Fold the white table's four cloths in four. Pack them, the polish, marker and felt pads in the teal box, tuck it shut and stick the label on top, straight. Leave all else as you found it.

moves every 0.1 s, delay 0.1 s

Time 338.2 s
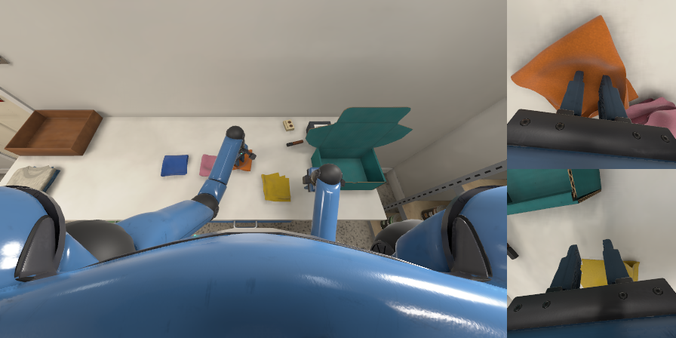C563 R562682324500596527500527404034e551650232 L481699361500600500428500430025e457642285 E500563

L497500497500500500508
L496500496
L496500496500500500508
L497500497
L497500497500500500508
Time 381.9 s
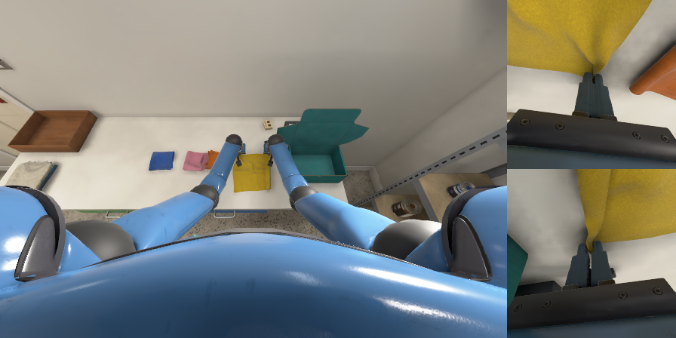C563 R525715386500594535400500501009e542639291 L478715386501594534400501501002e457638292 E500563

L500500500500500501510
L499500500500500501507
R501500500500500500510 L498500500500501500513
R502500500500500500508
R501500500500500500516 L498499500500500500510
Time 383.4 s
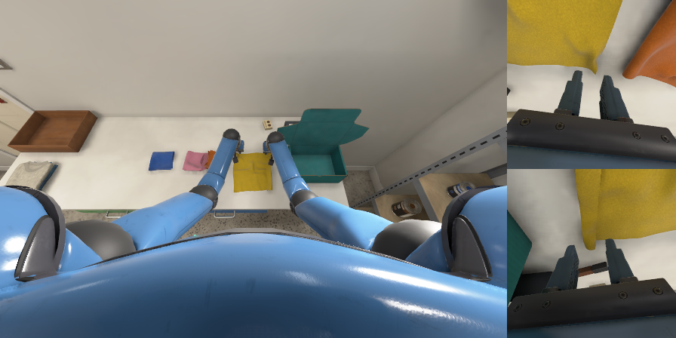C563 R524708383499595532400502491041e543641287 L476708385501596529401497512028e456638292 E500563

R488492483496485496500 L499491488497518504500
R488492482497485496506 L499492486497517505500
R488492482497485496500 L500493485497517505500
R489494482496485496507 L500494485496518504504
R490496484496485495500 L500495486496518504500
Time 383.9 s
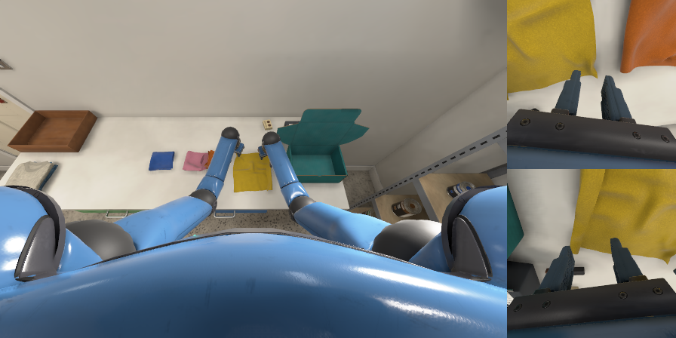C563 R518703373499597526408509463053e541643282 L475704378501597522411491544032e455640288 E500563

R492498487496485495505 L500498487496517504500
R494499489496484496500 L500499487497517503500
R494500490496483497505 L501500488497516502500
R495500490496482497500 L501500489497516502500
R496500490495482496504 L501501489497516502503
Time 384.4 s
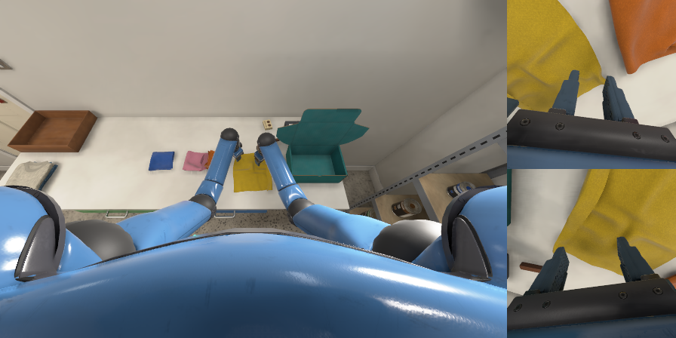C563 R513702366500598518424512436070e540643280 L475703371501599516431490571036e455642284 E500563

R496501491495483496500 L500501489497516501500
R496502491495483496505 L500501489497516501500
R496502492496483497500 L500502489497516502500
R497503492496483497505 L501503488497516502500
R497504493495483496500 L501503489497516501500
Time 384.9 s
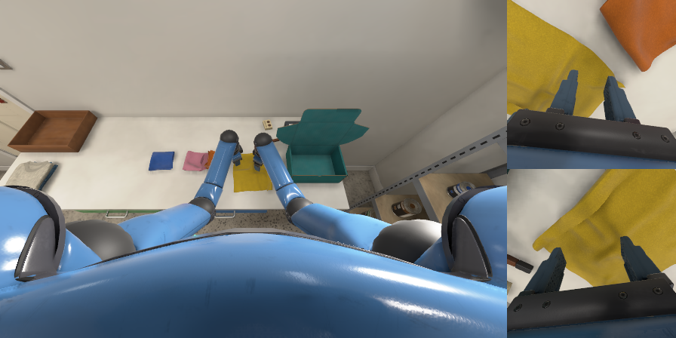C563 R511703361502599510451510413079e539643281 L476703365502600509457492590039e454643282 E500563

R498504493495483496505 L501504489497515501500
R499505494496483497500 L500505489497515501503
R499506495496482497505 L500505489497516502500
R499507496496482496500 L500506490497516502500
R500507497496484496500 L501507490497515501500
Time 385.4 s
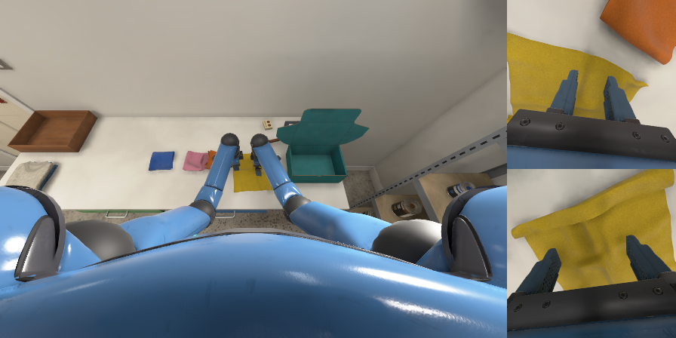C563 R510706358507600503483504402094e537642283 L476706359501600503486497599039e454644280 E500563

R500505498497490498500 L500505493498510501500
L500502497
hold
hold
hold
hold
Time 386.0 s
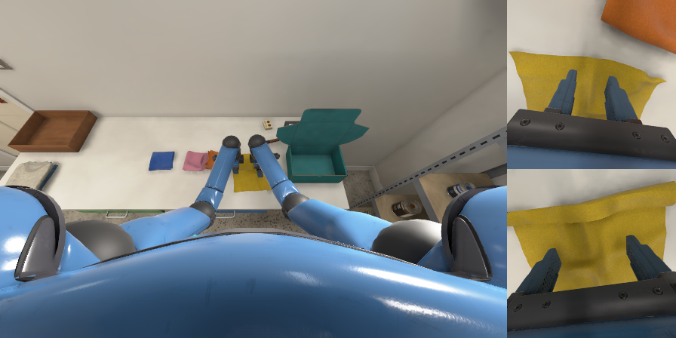C563 R510708357510599500499500400094e536641284 L476708356500600500501500600042e454645279 E500563

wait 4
R501505500 L499505501
R502510500 L497511501
R502511501 L496513501
R502509501 L496512501
R502508501 L497510501
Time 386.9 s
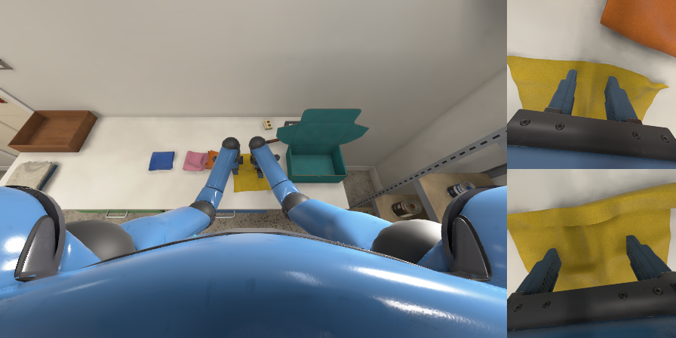C563 R510712357510599500499500400094e536640285 L475712356500600500501500600042e454644280 E500563

R503507500 L499508500
R503506500 L500507500
R504506499 L500506500
R505504500 L500505500
R505503500 L500504500
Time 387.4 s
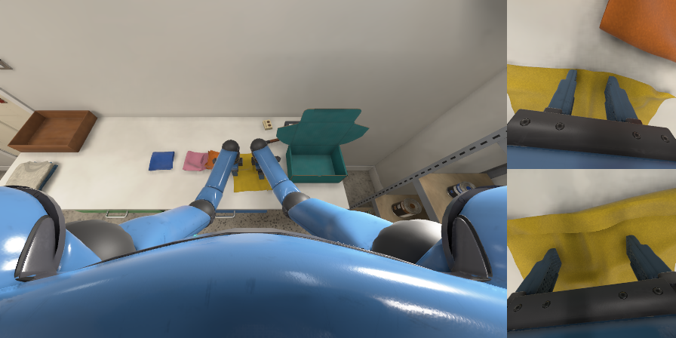C563 R512716357510599500499500400094e536640285 L474717357500600500501500600042e454644281 E500563

R506501500
R509500500
R512500501
R513501500
R515500500
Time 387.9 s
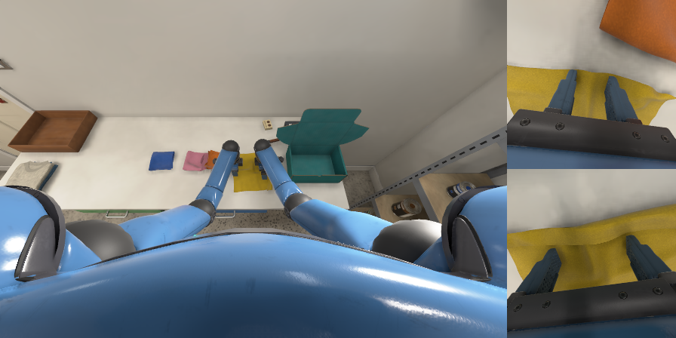C563 R516716358510599500499500400094e538641285 L474717357500600500501500600042e454644281 E500563

R517500500
R518500500
R518500501
R519500501
R519500500
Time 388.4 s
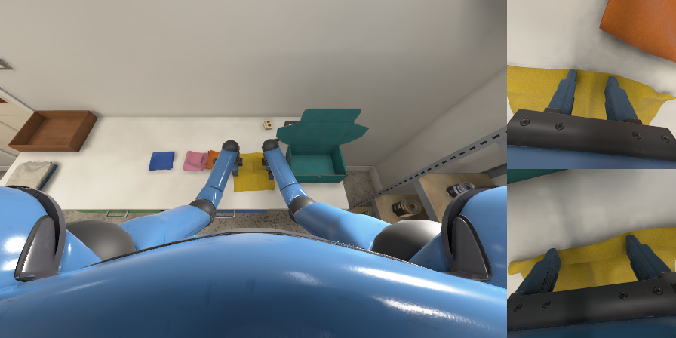C563 R526716357510600500499500400094e542643282 L474717357500600500501500600042e454644281 E500563

R518500500
R518500500
R516500500
R514500500
R512500501
